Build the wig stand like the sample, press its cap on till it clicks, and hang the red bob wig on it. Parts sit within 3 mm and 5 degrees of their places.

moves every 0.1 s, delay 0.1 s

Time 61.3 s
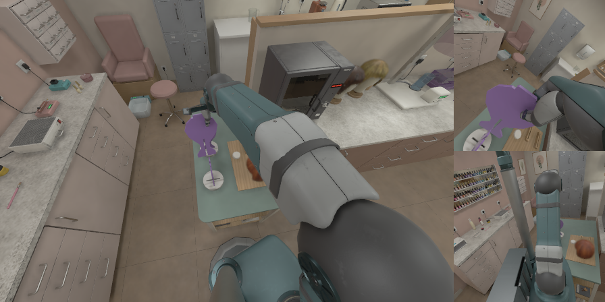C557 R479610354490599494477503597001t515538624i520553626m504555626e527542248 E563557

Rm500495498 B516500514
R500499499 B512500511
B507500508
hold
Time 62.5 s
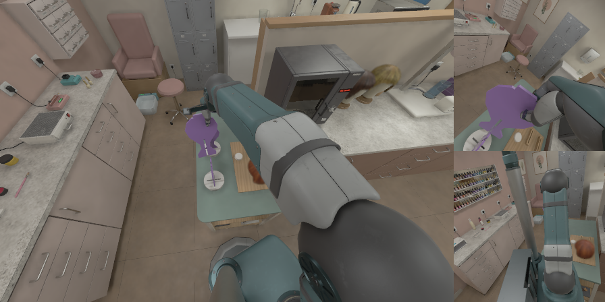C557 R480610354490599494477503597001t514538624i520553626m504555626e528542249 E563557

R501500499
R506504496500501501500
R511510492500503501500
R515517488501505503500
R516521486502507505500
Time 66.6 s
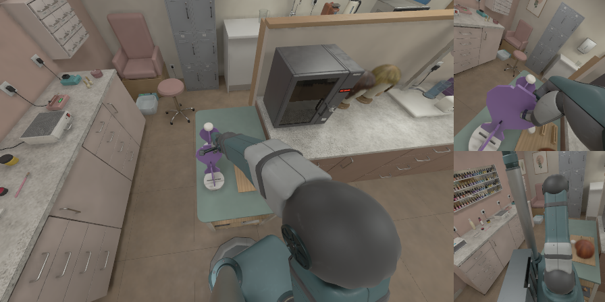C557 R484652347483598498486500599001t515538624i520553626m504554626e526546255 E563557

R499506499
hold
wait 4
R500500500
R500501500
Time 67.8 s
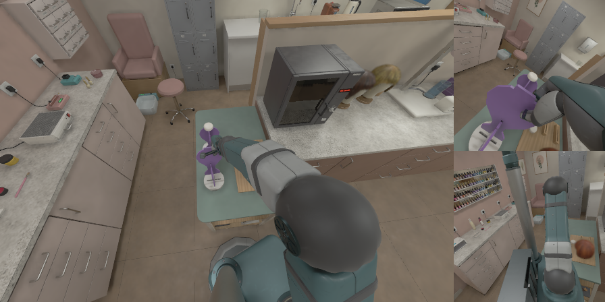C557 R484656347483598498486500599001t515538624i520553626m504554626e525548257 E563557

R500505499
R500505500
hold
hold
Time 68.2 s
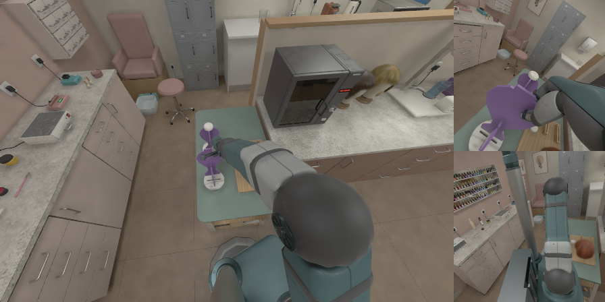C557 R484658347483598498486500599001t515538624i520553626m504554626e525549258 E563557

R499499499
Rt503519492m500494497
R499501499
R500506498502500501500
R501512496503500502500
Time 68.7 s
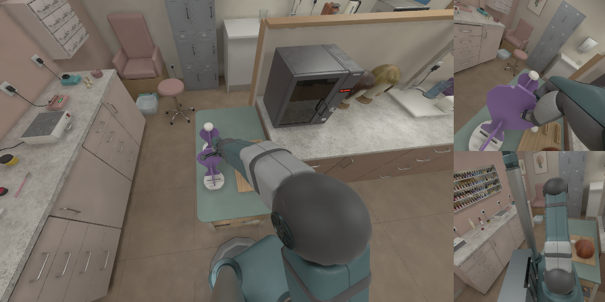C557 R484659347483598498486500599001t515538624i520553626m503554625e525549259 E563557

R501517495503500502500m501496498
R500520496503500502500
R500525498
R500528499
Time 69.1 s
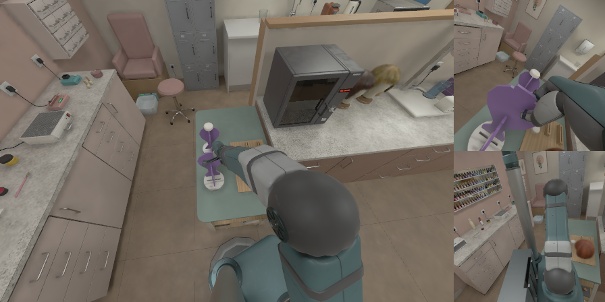C557 R484665346481598502486495599001t515538624i520553626m504554625e524551261 E563557

R500530500500501501500
R500530500
R500523499
R499515499
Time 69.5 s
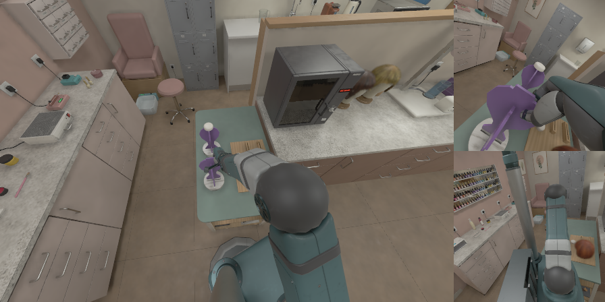C557 R484678346480598503487494599001t515538624i520553626m504554625e521558267 E563557

R499506499
R500502499
hold
hold
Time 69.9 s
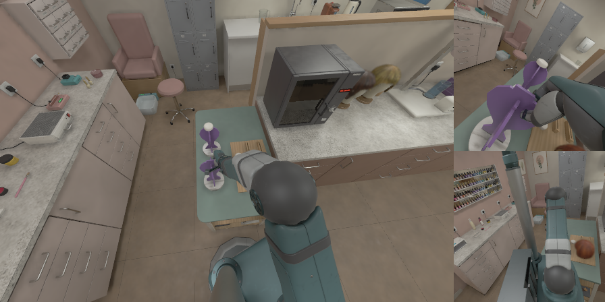C557 R484682346480598503487494599001t515538624i520553626m504554625e521561269 E563557

hold
R499501499500501501500
R499503499500502502500
R500505499
R500505500
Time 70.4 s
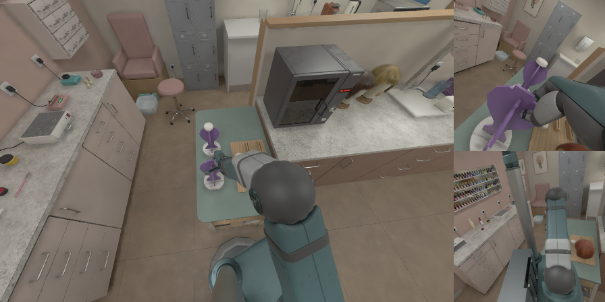C557 R484683346478598503489494599001t515538624i520553626m504554625e520561270 E563557

R499505500
R499505500
R499506499
R500506499
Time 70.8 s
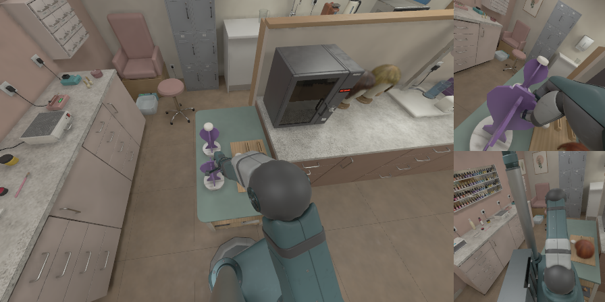C557 R484686346478598503489494599001t515538624i520553626m504554625e520563271 E563557

R500505499
R500504500
R499504500
hold
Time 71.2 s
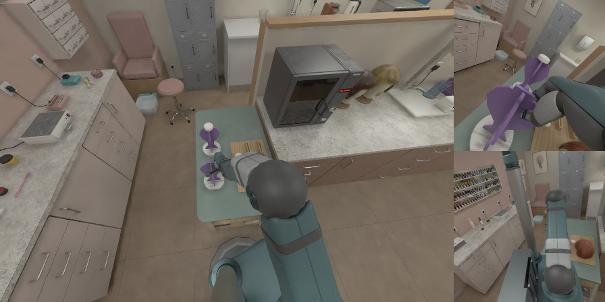C557 R484688346478598504489494599001t515538624i520553626m504554625e520565272 E563557

hold
R500500500
hold
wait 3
Rt502518493m500495498
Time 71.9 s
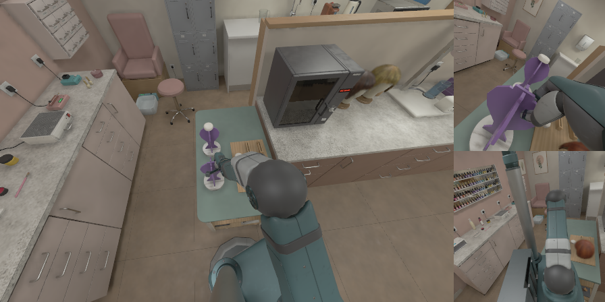C557 R484688346478598503489494599001t515538624i520553626m504554625e520565272 E563557

R499500499t501510497i500492497m500497499
Rt500501500i500499500m500499500
Rt500498500i500502500m500502500
Rt500497500i499504500m500504500
Rt500493499i499511499m500508499
Rt501493500i500510499
Rt500497500i501505499m500504500
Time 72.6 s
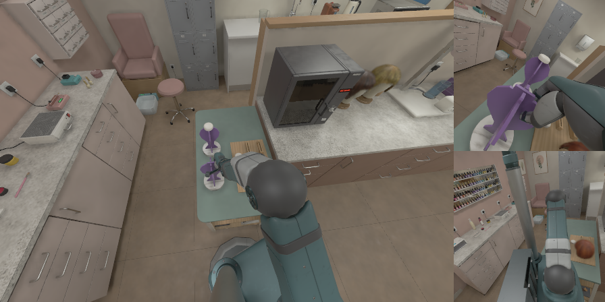C557 R484688346478598503489494599009t515534624i520558626m504558625e519565272 E563557

hold
Rt500501500i501498500
hold
hold
R502492499t500494500i500506500m501506500
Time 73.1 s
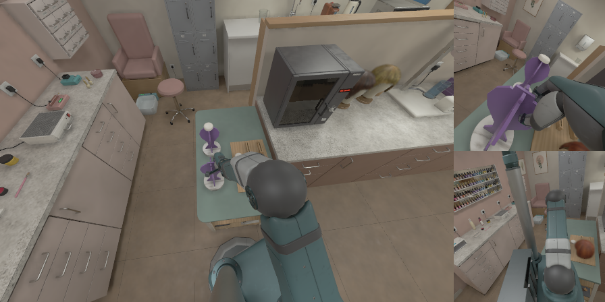C557 R484688346478597503489494599017t515531624i521562625m504562625e519565272 E563557

R504483499
R506475499501501500500
R507473498t500495500i500505500m500505500
R508478499500501500500t500484500i500516500m500516500
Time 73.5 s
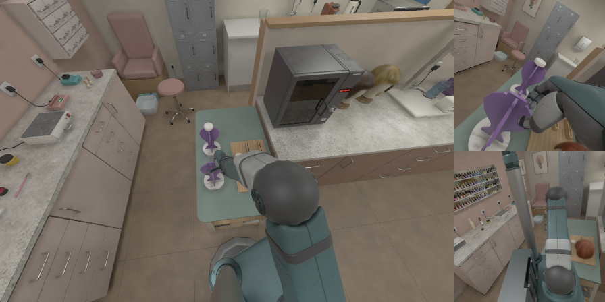C557 R486680346478597505490493599028t515525624i521568625m505568625e521560269 E563557

R510487501499502499500t500475500i500524500m500522500
R518504505499503499500m500521500
R527519509499503497500m500512500
R533529516498503496500
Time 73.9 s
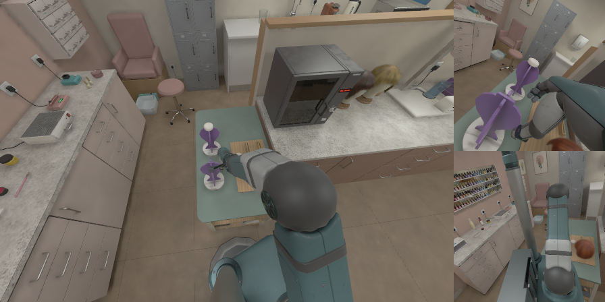C557 R492678347479598504493494600073t515503624i521591625m504591625e524557267 E563557

R534532522498503496500
R529534529499501495500i500501500
R524534536499499495500
R519534539499499495500
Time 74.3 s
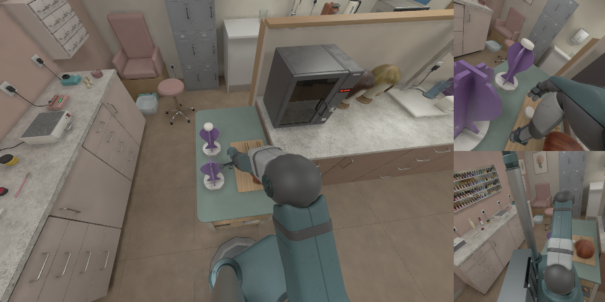C557 R504692357486599502495497600078t515500624i521593625m504593625e528567277 E563557

R517534539499498495500
R516536538500497495500
R516537537500497495500
R516538536500498496500
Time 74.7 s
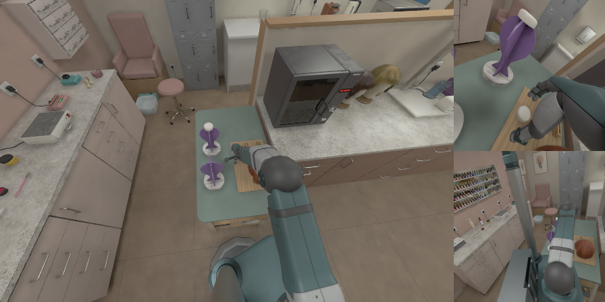C557 R512707373494600500492500600079t515500624i521593625m504593625e531586287 E563557

R516537534501498496500
R514534529
R512529523502499498500
R509521516
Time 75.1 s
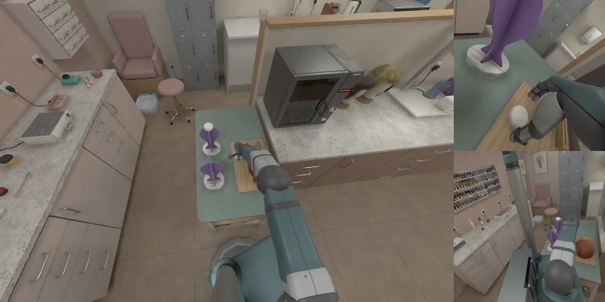C557 R518722386499600499489501599078t515500624i521593625m504593625e533609292 E563557

R505514510501500499500
R502507505
hold
hold
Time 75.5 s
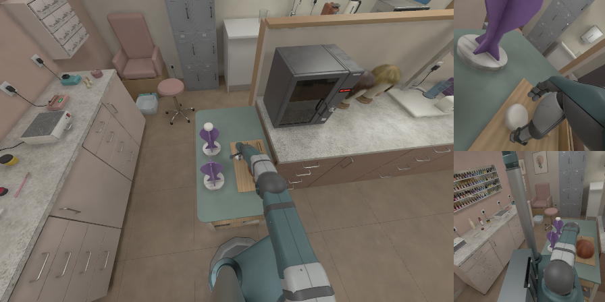C557 R520728390500600500489500599078t515500624i521593625m504593625e535622292 E563557

hold
R500505501t501505501i500497501m500499500
R501511501t501516501i500490501m500495500
R501517500t500506501i500497501m500498500
R501518500t500516500i500490500m500494500
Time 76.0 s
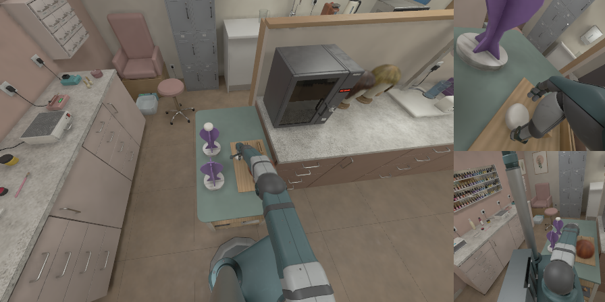C557 R520730390500600500489500599071t515505625i521590626m504592625e535625292 E563557

R500516500t500494499i500502499m500499500
R500511500
R500506500
hold
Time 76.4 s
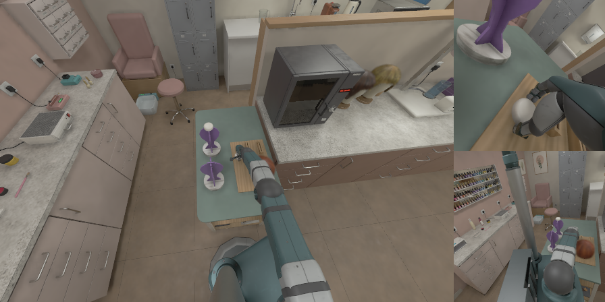C557 R520737391500600500489500599064t515508625i521587626m504588625e535633291 E563557

Ri500501500
Rt500506500i500495500m500495500
hold
Ri500495500m500495500
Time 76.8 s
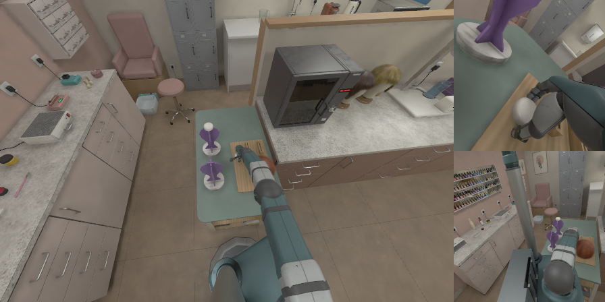C557 R520737391500600500489500599065t515507624i521586625m504587625e535634290 E563557

Rt500505500i500495500m500495500
Rt500504500i500495500m500495500
Rt500504500i500495500m500495500
Rt500499500i500495500m500495500
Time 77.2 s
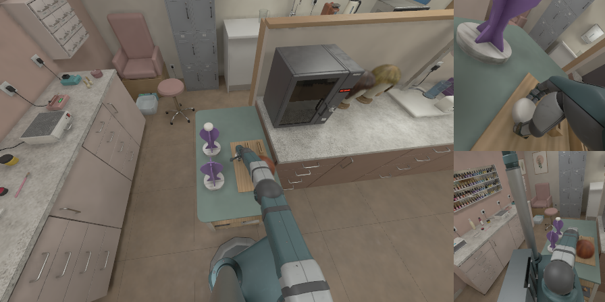C557 R520737391500600500489500599054t516512624i521581625m504581626e535634290 E563557

Rt500508500m500498500
Rt501525496i500486498m500493498
Rt503541489i499477495m500489497
Rt504543487i499474493m500486496
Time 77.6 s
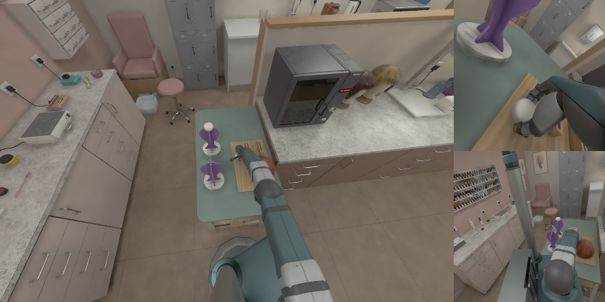C557 R520737391500600500489500599050t515514624i521579626m504579626e535634290 E563557

Rt504543486i499471492m500483495
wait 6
R501500500
hold
R500500500
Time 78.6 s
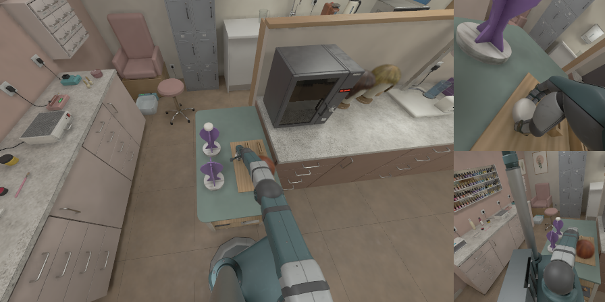C557 R520737391500600500489500599048t515515624i521578625m504579625e535634290 E563557

hold
R500500500
R500496500
R500489500
R498479497
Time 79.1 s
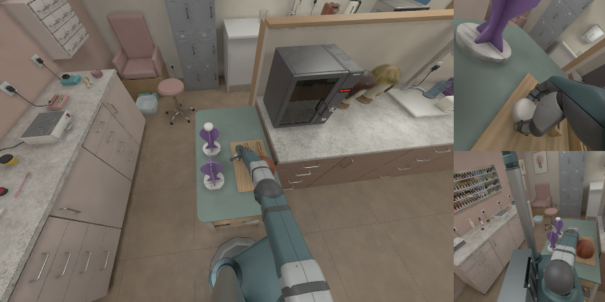C557 R520736391500600500489500599048t515515624i521578625m504579625e535633290 E563557

R494469491500499500500
R490461485500498500500
R487455481500497500500
R486453479499497500500
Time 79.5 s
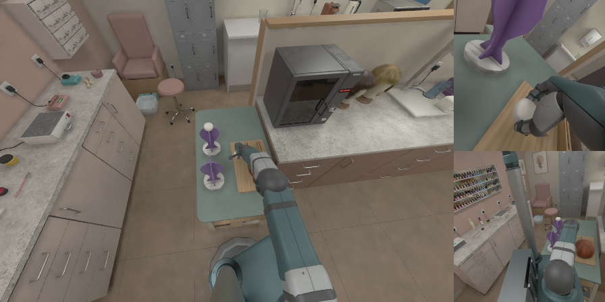C557 R517722386500600501487499599048t515515624i521578625m504579625e534615292 E563557

R486452479499497500500
R486452479499497500500
R485452479499497500500
R485452478499497500500
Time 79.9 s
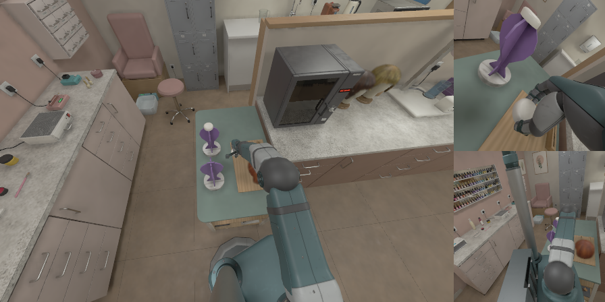C557 R511702378500600501483499599048t515515624i521578625m504579625e531590288 E563557

R485452478499497500500
R485452479499497500500
R485453480499497500500
R486456482500497500500
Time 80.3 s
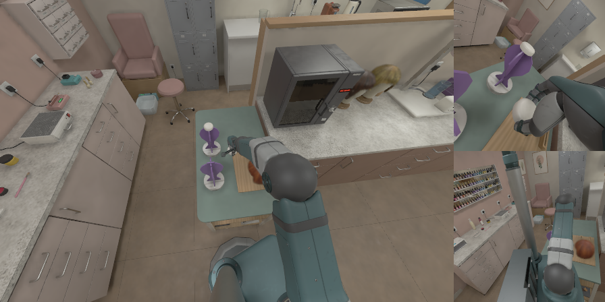C557 R505682369500600501479499598048t515515624i521578625m504579625e529571279 E563557

R488462483499497500500
R491471487499498500500
R493480491
R495488495500499500500
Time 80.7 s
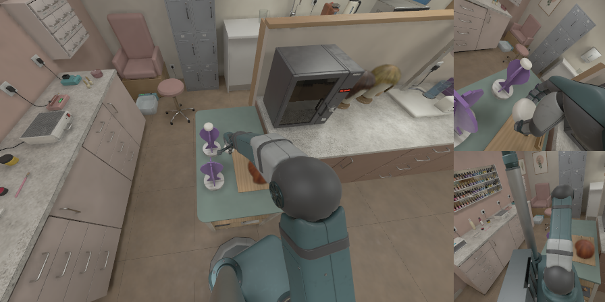C557 R501667362500600501475499597048t515515624i521578625m504579625e529559270 E563557

hold
hold
hold
B499500499
B495500494
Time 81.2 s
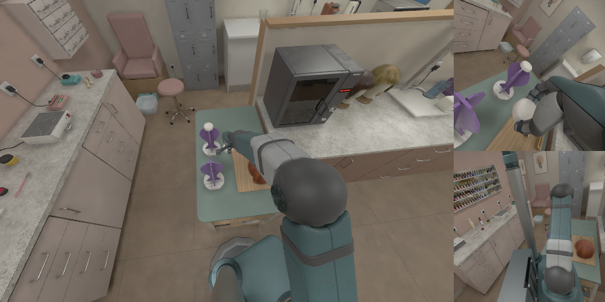C557 R500666361500600501474499597048t515515624i521578625m504579625e528557268 E563557

B489500488
B483500481
B477501475
R501499500 B471501468
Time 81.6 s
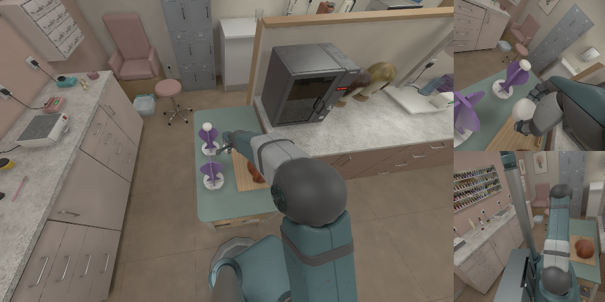C557 R500666361500600500474500597048t515515624i521578625m504579625e528557268 E563557

B465501463
B461502458
R499500499 B456502451
B451502447
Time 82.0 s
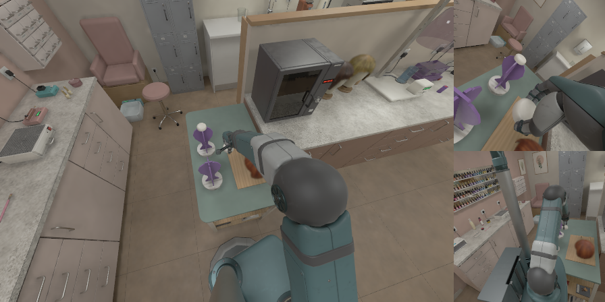C557 R500665362500600501474500597048t515515624i521578625m504579625e529557268 E563557

R501500500 B446503443
B442503437
B439504435
B436504431
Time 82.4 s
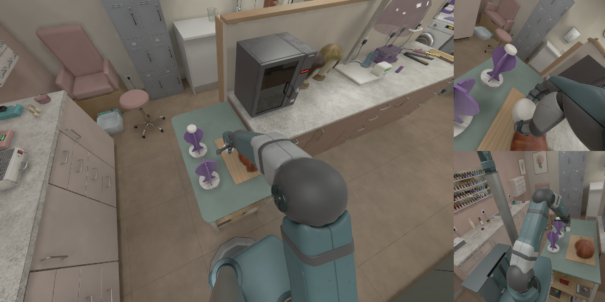C557 R501666362500600501475499597048t515515624i521578625m504579625e529557269 E563557

B433505428
B430505426
B428505424
R500500500t503543485i499471492m502483496 B426506422
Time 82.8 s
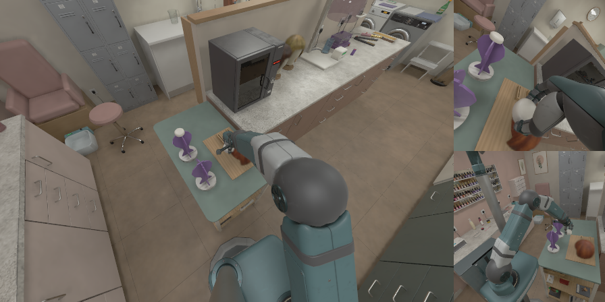C557 R500666362500600501475499597048t515515624i521578625m504579625e528557269 E563557

B425506420
B425506420
R500500500 B425506420
B425506420
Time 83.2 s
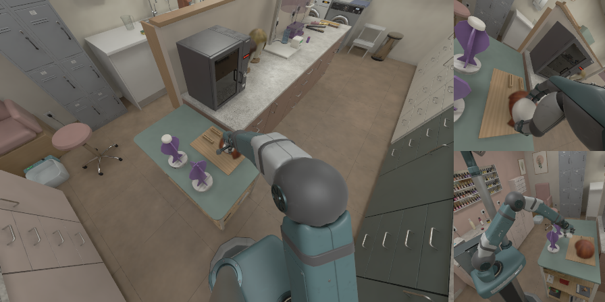C557 R501666362500600501475499597048t515516624i521578625m505579626e529557269 E563557

B425506421
B427506422
B429506424
B431505428
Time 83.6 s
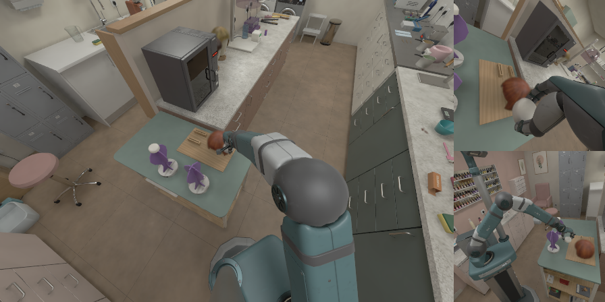C557 R501665362500600501475499597048t514516624i522578625m505579626e529557269 E563557

B433505431
B436505433
B440505436
B443504441
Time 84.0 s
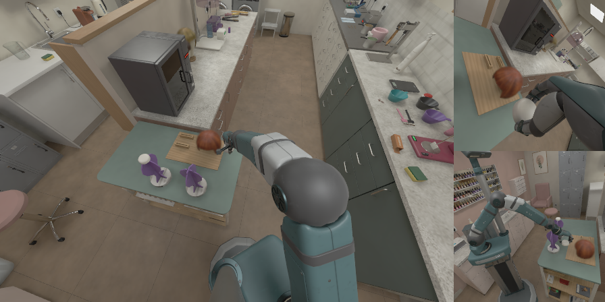C557 R501665362500600501475499597048t514516624i522578625m505579626e529557269 E563557

B448504446
R499500500t505543485 B452503451
B457503457
B462502464
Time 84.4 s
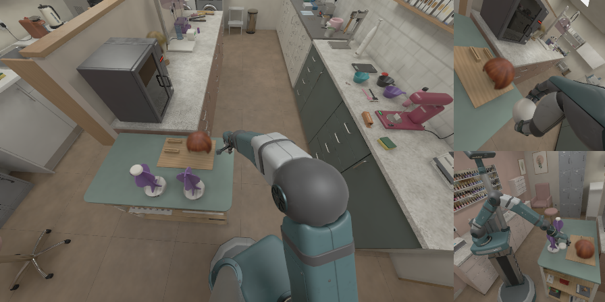C557 R501666362500600501475499597048t514516624i522578625m505579626e529557269 E563557

B467502469
B473501476
R500500500 B479501482
R499500500 B484501488
